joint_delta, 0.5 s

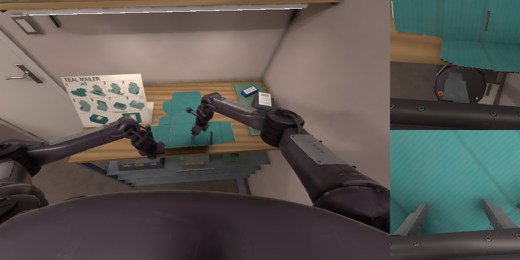R joints 64 5 -92 49 -59 -12 68, 553 10 23, 8 17 -98, 88 -48 -1, 95. L joints 44 56 -76 107 -63 -31 136, 387 210 45, 10 -8 -99, 13 -99 9, 0. Torso joints 915. Base. Head 3 58. Camera 125 5 731, 53 2 -85, 4 -100 0

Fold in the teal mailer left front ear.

R485467484435522515463500 L528434514358498540428500 B500500500
